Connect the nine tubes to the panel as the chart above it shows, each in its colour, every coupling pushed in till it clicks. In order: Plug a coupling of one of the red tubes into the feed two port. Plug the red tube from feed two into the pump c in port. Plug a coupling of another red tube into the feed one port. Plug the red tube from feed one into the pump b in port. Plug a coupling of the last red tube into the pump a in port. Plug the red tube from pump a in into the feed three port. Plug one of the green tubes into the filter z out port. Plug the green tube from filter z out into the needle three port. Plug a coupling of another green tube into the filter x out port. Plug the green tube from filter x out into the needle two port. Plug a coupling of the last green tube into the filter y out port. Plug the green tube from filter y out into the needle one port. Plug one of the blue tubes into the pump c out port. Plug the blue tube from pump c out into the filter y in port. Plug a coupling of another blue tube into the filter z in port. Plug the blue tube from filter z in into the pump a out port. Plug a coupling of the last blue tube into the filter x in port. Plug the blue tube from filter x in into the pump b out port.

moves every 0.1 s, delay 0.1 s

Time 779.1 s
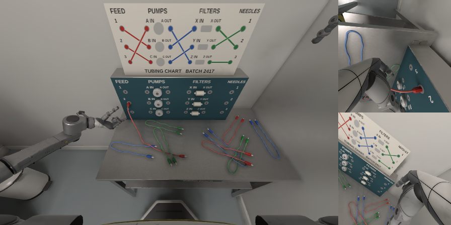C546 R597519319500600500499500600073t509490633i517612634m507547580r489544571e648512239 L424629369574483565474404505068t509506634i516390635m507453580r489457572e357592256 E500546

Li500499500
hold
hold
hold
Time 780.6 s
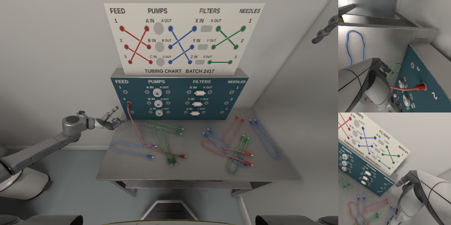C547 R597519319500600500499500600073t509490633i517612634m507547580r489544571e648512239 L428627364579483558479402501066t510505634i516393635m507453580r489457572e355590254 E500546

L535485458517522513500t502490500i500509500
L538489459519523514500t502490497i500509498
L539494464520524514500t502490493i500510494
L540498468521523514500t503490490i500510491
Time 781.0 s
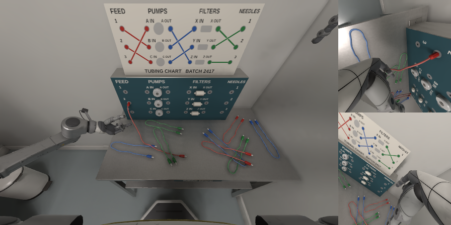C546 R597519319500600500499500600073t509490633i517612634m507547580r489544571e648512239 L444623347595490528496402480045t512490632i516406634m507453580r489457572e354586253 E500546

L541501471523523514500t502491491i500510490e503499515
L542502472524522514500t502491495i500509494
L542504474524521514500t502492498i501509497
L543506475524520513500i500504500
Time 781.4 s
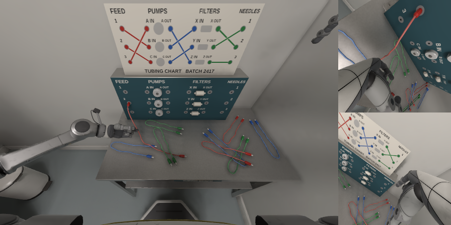C546 R597519319500600500499500600073t509490633i517612634m507547580r489544571e648512239 L459624335600504500504412452028t515480623i516419624m507453580r489457572e354586257 E500546

L543509477525519513500t501497500i501504500
L543510478526518513500t500497500i500503500
L544512479526517514500t499501501i501507498m500500499r500499499
L544515481526516515500t500501500i500501500m500501500r500499500
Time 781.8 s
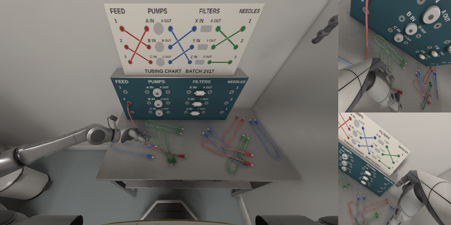C546 R597519319500600500499500600073t509490633i517612634m507547580r489544571e648512239 L479630323592531477500440420018t516474622i517425623m507453580r489457572e361590271 E500546

L545519485528514515500t500497499i500502500
L545524489528512515500t501498500i500498501m500500501
L545530494528511515500r500501500
L543535499527509515500
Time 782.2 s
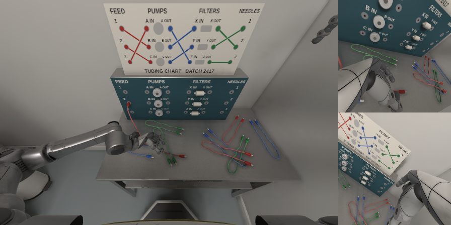C546 R597519319500600500499500600073t509490633i517612634m507547580r489544571e648512239 L496638318580555476493469405016t516473622i518427623m507453580r489456571e371600278 E500546

L534539501522506512500
L522538501515503509500
L510531499
L501521499503500502500
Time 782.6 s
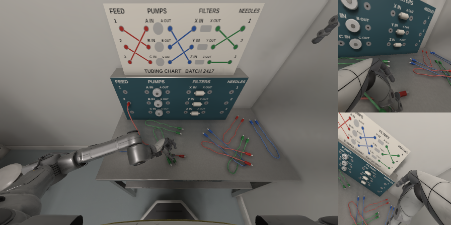C547 R597519319500600500499500600073t509490633i517612634m507547580r489544571e647512239 L510656319566574489485499401017t516473623i518426624m507453581r489457571e388618280 E500546

L497511499
L498504499500500500500
hold
hold
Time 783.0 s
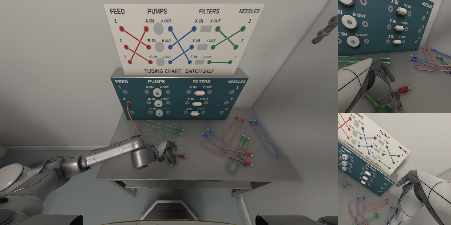C546 R597519319500600500499500600073t509490633i517612634m507547580r489544571e648512239 L511660319566574490485500401017t516473623i518426624m507453581r489457571e388619279 E500546

hold
hold
L499499499
hold
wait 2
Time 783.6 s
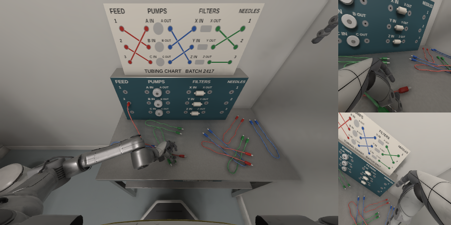C546 R597519319500600500499500600073t509490633i517612634m507547580r489544571e648512239 L511660319566575490485500401017t516473623i518426624m507453581r489457571e388619279 E500546

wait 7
L506502499
L513505500500499500500
L520509500
L522513500500498500500e526523491
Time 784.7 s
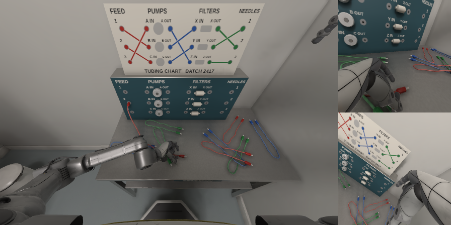C546 R597519319500600500499500600073t509490633i517612634m507547580r489544571e648512239 L514662320566575490486500401017t516473623i518426624m507453581r489457571e391621279 E500546

L516517500e523526480
L507520499e516522476
L501516498e508513483
L499510499e504507490
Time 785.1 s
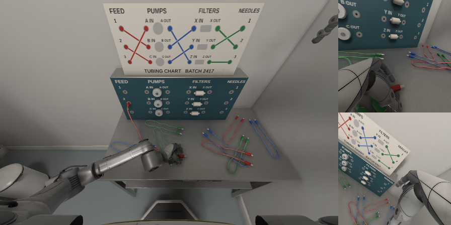C546 R597519319500600500499500600073t509490633i517612634m507547580r489544571e647512239 L520670320566575491487499401017t516473623i518426624m507453581r489457571e399630273 E500546

hold
hold
L499503500r500499500
hold
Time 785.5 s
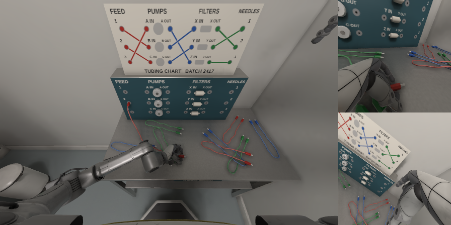C546 R597519319500600500499500600073t509490633i517612634m507547580r489544571e647512239 L520671320566574491487500401017t516473622i518426624m507453581r489457571e400631271 E500546

hold
Lr500500501
Lt500499501
hold
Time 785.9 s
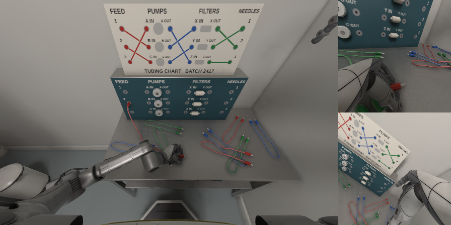C546 R597519319500600500499500600073t509490633i517612634m507547580r489544571e647511239 L520671320566574491487500401017t516473622i518426624m507453581r489456571e400631271 E500546

Lr500500501
hold
hold
Lr500500501
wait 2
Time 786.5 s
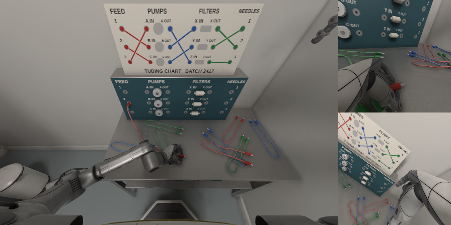C546 R597519319500600500499500600073t509490633i517612634m507547580r489544571e647511239 L520670320566575491487500401017t516472622i518426624m507453581r489457571e400631271 E500546

hold
hold
Li500501500
Lt501496501i500504500
Li500505500
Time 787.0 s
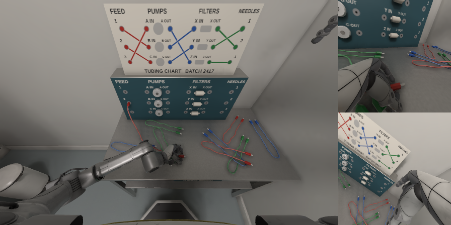C546 R597519319500600500499500600073t509490633i517612634m507547580r489544571e647511239 L520670320566575491487500401017t516472622i518426624m507453581r489457571e400631271 E500546

Lt501495500i501505500
Lt501495500i501505500
Li501505500
Lt500496501i500505500
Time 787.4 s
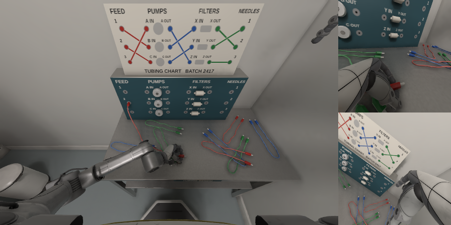C546 R597519319500600500499500600073t509490633i517612634m507547580r489544571e647511239 L520671320566575491487500401007t517467622i519433624m507453581r489457571e400631271 E500546

Lt500496501i500505500
Lt500499500i500501499
Lt501489496i502512494m500500498r500500498
Lt502480492i504520489m500500496r500500497
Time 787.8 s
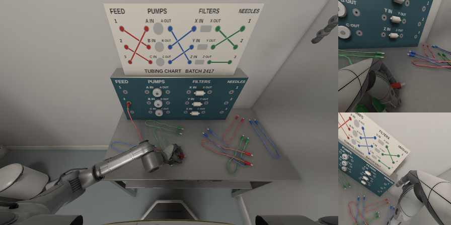C546 R597519319500600500499500600073t509490633i517612634m507547580r489544571e647511239 L520671320566575491487500401004t517465622i519436624m507453580r489457571e400631271 E500546

Lt503474489i505525485r500500497
Lt503475490i505523486m500500497r500500497
Lt503475490m500500497r500500497
Lt503475490m500500497r500500497
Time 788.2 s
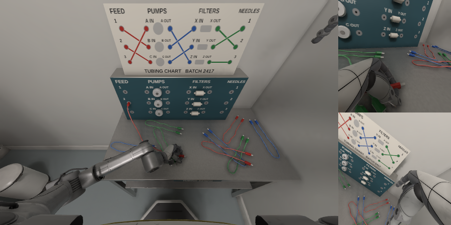C546 R597519319500600500499500600073t509490633i517612634m507547580r489544571e647511239 L520671320566575491487500401002t517464621i519438623m507453576r489456567e400631271 E500546

L499501500500500498500t503475490m500500497r500500497
L500499502500500496500t503475490m500500497r500499497e500503494
L503497507499500495500t503475490m500500497r500499497e505505494
L507495513499499494500t503475489m500500497r500499497
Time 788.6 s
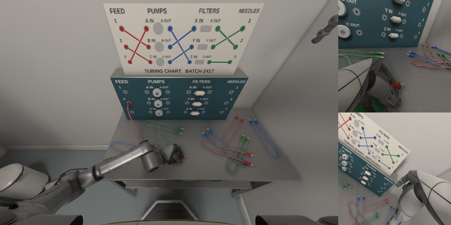C546 R597519319500600500499500600073t509490633i517612634m507547580r489544571e647511239 L520671320568573491487500401002t517463621i519438623m507453572r489456564e400632270 E500546

L511496519500499495500t502478491i504520488m500500497r500499498
L515497523t501484494i503515492m500499497r500499498
L516498525t501489497i502511496r500499498
L516498526t501488497i502511495m500499499r500498499
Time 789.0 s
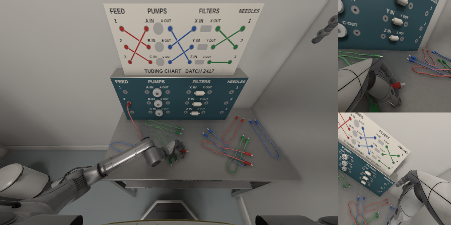C546 R597519319500600500499500600073t509490633i517612634m507547580r489544571e647512239 L525669328572569491488500401002t517463621i519438623m507453568r489455561e405632274 E500546

L516497526t501488496
L516496526t501485494i502515492
L516493527t502484493i502516491
L516488528t501486495i502513493
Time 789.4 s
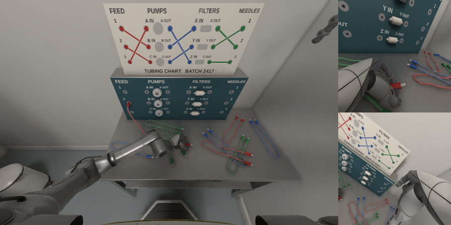C546 R596519319500600500499500600073t509490633i517612634m507547580r489544571e647511239 L532669339572569491487500401003t517464622i519438624m507452567r489453560e412630284 E500546

L516481530t501488496i502512494
L516476531t501488496
L515471530t501488496
L513467528500500501500t501488496i502511494
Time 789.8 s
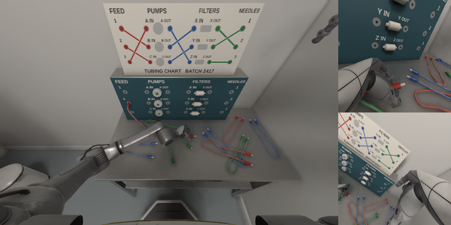C547 R596519319500600500499500600073t509490633i517612634m507547580r489544571e647511239 L539662352572569491487500401003t517464622i519438623m507452567r489453560e420623296 E500546

L510462524501500503500t501488496r500501500
L507457521501500504500t501488496
L505453517501500504500t501488496
L504450514501499504500t501486495i503513493
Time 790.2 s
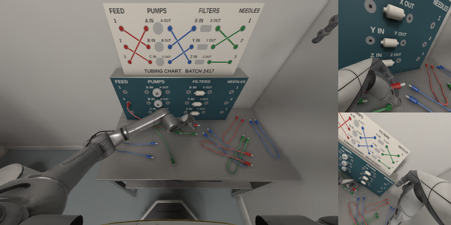C547 R596519319500600500499500600073t509490633i517612634m507547580r489544571e647512239 L544647363570571491487500401003t517464622i519438623m507452567r489453560e425613307 E500546

L503449509501497503500t501484494i503516492
L501447505500494502500t502481492i504518490
L500447501500492501500t502479491i504520488
L500445499500492501500t502476490i505522487
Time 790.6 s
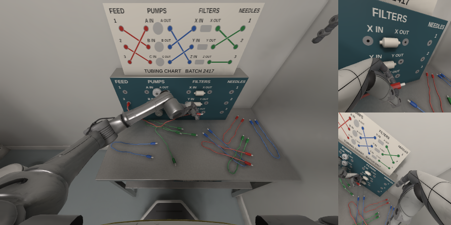C547 R596519319500600500499500600073t509490633i517612634m507547580r489544571e647512239 L545623368567574495494500400002t517463622i519438623m507452567r489454560e428600318 E500546

L500446498500492501500t502475489i505523485
L500448498500492500500t502475489e512477514
L499459497500494500500t502475489e511483510
L499471498500496500500t502475490i505523486
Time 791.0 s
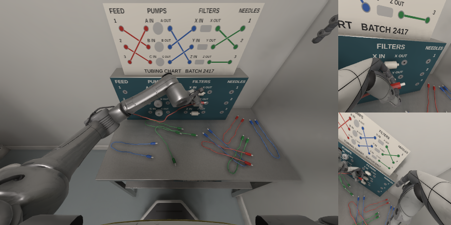C547 R596519319500600500499500600073t509490633i517612634m507547580r489544571e647512239 L546604368567574502504500400002t517463622i519438623m507452567r489454560e431593322 E500546

L499484499t502475490
L499494499500499500500t502479491i504520488
Lt501484494i503516492m500499499r500499500
Lt500489496i502511495
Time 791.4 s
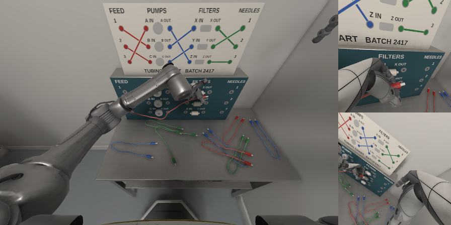C547 R596519319500600500499500600073t509490633i517612634m507547580r489544571e647511239 L545596368567574505508500400002t517463622i519438623m507452567r489454560e432589324 E500546

Lt500489496
Lt500489496m500500501
Lt500488496
Lt500488496
Lt500488496
Lt500488496
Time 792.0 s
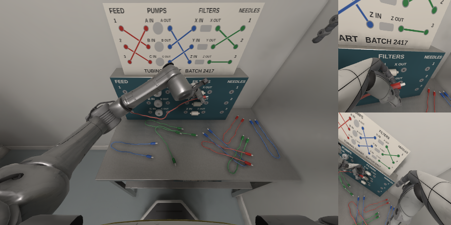C547 R596519319500600500499500600073t509490633i517612634m507547580r489544571e647511239 L545596368567574505508500400004t517464622i519438623m507451567r489453560e433589324 E500546

Lt500488496
Lt500488496
Lt500488496
Lt500488496
Lt500488496
Lt500488496
Lt500488496
Lt500488496
Lt500488496
Lt500488496
Lt500488496
Lt500488496
Lt500488496
Lt500488496
Lt500488496
Lt500488496
Lt500488496
Lt500488496
Lt500488496
Lt500488496
Lt500488496
Lt500488496
Lt500488496
Lt500488496
Lt500488496
Lt500488496
Lt500488496
Lt500488496
Lt500488496
Lt500488496
Lt500488496
Lt500488496
Lt500488496
Lt500488496
Lt500488496
Lt499488496
Lt499488496
Lt499488496
Lt499488496
Lt499488496
Lt499488496
Lt499488496
Lt499488496
Lt499488496
Lt499488496
Lt499488496
Lt499488496
Lt499488496
Lt499488496
Lt499488496
Lt499488496
Lt499488496
Lt499488496
Lt499488496
Lt499488496
Lt499488496
L495500499499498499500t499488496
L488503499497495497500t499488496
L476509500492491493500t499488496
L463515501487485489500t499488496
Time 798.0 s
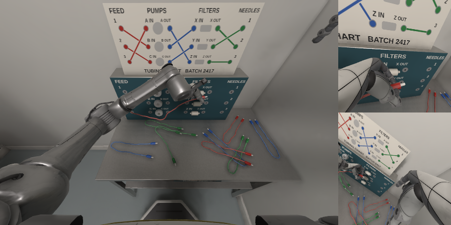C547 R596519319500600500499500600073t509490633i517612634m507547580r489544571e647511239 L543597368568573506511497401004t517464622i519438623m507451567r489453560e431590323 E500546

L454522501484481487500t499487495i502512494e473533477
L450526501483479486500t500484494i503515492r500501501e473537471
L450529501483478486500t500481493i504517491e474536468
L450530501483478486500t500479492i504519489e475532467
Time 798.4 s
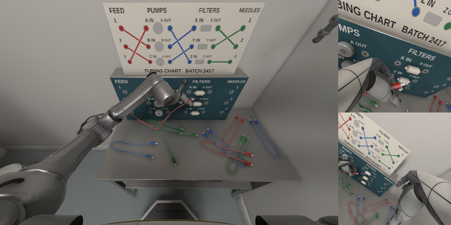C547 R596519319500600500499500600073t509490633i517612634m507547580r489544571e647512239 L524606369579560511536469412003t517464622i519438623m507451567r489453560e418606311 E500546

L451532500484477487500t501477490i505521487e477531466
L451532500484477487500t501475489i505524485e480529465
L452533500485477487500t501475489e483527464
L453533500486477488500t501475489e485524465
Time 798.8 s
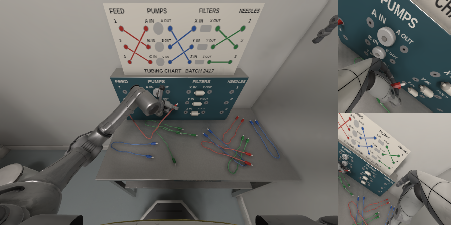C547 R596519319500600500499500600073t509490633i517612634m507547580r489544571e647512239 L507618370584549524551446433003t517463622i519438623m507451567r489454561e410616300 E500546

L454534500486477489500t501475489e488522466
L454535500486477489500t501475489e491520467
L456535499487477490500t501475489e493518467
L457536499488478491500t501475489e496517469
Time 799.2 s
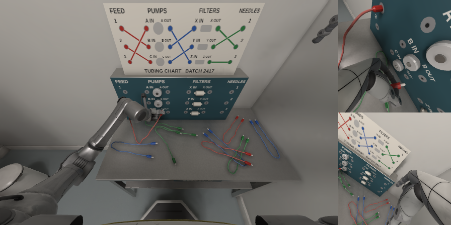C547 R597519319500600500499500600073t509490633i517612634m507547580r489544571e648512239 L487632371581541542556425465003t517463622i520438623m507451567r489454561e405626285 E500546

L461534502490480492500t501475489
L466531506491482493500t501475489
L476522512494486495500t501475489
L486513519496492497500t501475489
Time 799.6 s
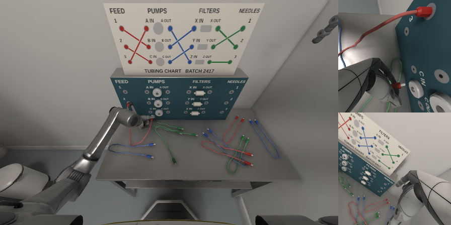C546 R597519319500600500499500600073t509490633i517612634m507547580r489544571e648512239 L469648374570539559551414496003t517463622i520438623m507451567r489454561e404632274 E500546

L494505521t503475489
L498500516500499500500t503475489
L499499509t503475489
Lt502477491i504521487r500500499
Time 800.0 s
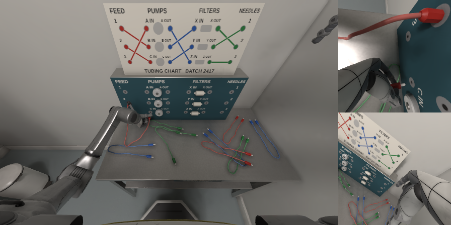C547 R597519319500600500499500600073t509490633i517612634m507547580r489544571e648512239 L467650381568539561550413500002t517463622i520438623m507451567r489454561e405630277 E500546

Lt502483494i503517491m500500499r500499499
L500498499t501488497i502511495
Lt501488496
Lt501488496
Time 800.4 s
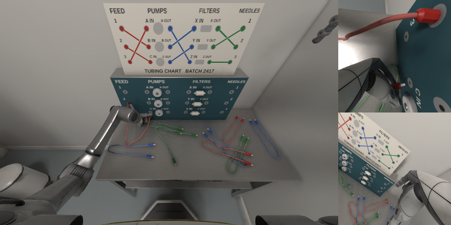C546 R597519319500600500499500600073t509490633i517612634m507547580r489544571e648512239 L467650382568539562550413500003t517464622i519438623m507451567r489453560e405630278 E500546

Lt501487496m500500501
Lt501487496i501512494
Lt501487496
Lt501487495
